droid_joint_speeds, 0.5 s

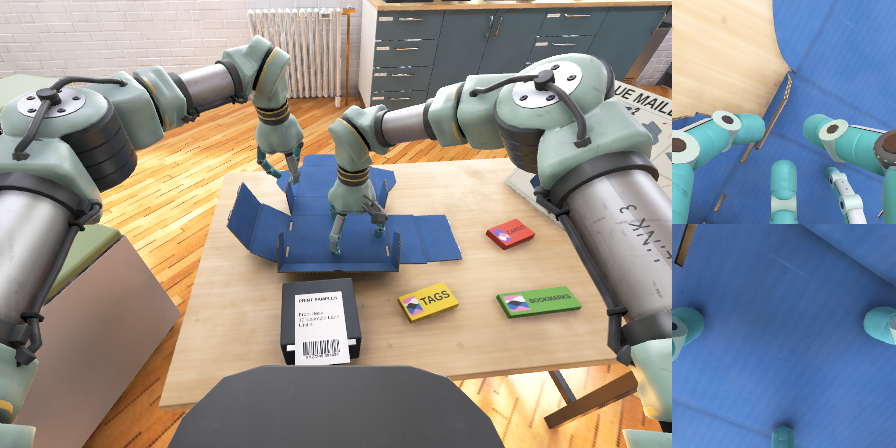R joints 105 4 -128 70 -81 74 122, 574 -30 797, 0 1 -100, 0 100 1, 111, tips 0 -63 147, 55 31 146, -56 32 146. L joints 99 15 -98 58 -115 95 -16, 674 110 889, 20 -3 -98, 85 -49 19, 29, tips 0 23 146, 20 -11 147, -19 -11 146. Torso joints 243. Base. Head 0 44. Camera 106 1 1282, 71 0 -70, 0 -100 0

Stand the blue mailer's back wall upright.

[0.00, 0.00, 0.00, 0.00, 0.00, 0.00, 0.00, 0.22, 0.000, 0.000, 0.000, 0.000, 0.000, 0.000, 0.000, 0.000, 0.000, -0.09, 0.01, 0.00, 0.01, -0.03, -0.09, 0.05, 0.84, 0.000, -0.008, -0.001, -0.009, 0.004, -0.002, 0.007, 0.004, -0.002, 0.000, 0.000, 0.000, 0.000, 0.00, 0.00]
